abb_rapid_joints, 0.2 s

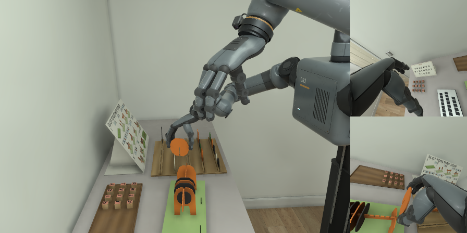R joints 43 53 -52 121 29 -90 100, 579 -131 224, 9 20 -98, 87 -50 -2, 71, tips 16 2 123, 28 91 124, 6 89 124, -16 83 121. L joints 99 96 -66 95 -95 91 -135, 539 333 533, 0 0 -100, -91 -42 0, 96, tips 17 13 122, 29 -106 123, 6 -107 125, -18 -107 121. Torso joints 770. Base. Camera 686 844 701, -9 -94 -34, -99 11 -4
T_ROB_R: MoveAbsJ [42.6,52.9,-52.0,121.0,28.9,-89.6,100.3], vmax, fine, tool0;
T_ROB_R: g_MoveTo 70.9;
T_ROB_R: Set_thumb [16.5,2.3,123.3];
T_ROB_R: Set_index [27.6,90.9,124.3];
T_ROB_R: Set_middle [5.6,88.6,124.4];
T_ROB_R: Set_ring [-15.8,83.2,121.2];
T_ROB_L: MoveAbsJ [99.5,95.5,-66.0,95.0,-94.8,91.4,-134.5], vmax, fine, tool0;
T_ROB_L: g_MoveTo 96.0;
T_ROB_L: Set_thumb [16.9,12.6,122.0];
T_ROB_L: Set_index [29.1,-106.0,123.5];
T_ROB_L: Set_middle [5.6,-106.9,124.6];
T_ROB_L: Set_ring [-18.0,-107.0,121.0];
Set_torso [770.0];
Set_base [0.0,0.0,0.0];

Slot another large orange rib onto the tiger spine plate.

T_ROB_R: MoveAbsJ [45.6,48.3,-56.4,119.3,27.9,-86.7,97.5], vmax, fine, tool0;
T_ROB_R: g_MoveTo 56.1;
T_ROB_R: Set_thumb [17.1,5.6,123.4];
T_ROB_R: Set_index [27.6,87.8,124.5];
T_ROB_R: Set_middle [5.6,88.4,124.4];
T_ROB_R: Set_ring [-16.3,83.6,121.2];
T_ROB_L: MoveAbsJ [99.4,95.6,-66.0,95.0,-94.8,91.3,-134.5], vmax, fine, tool0;
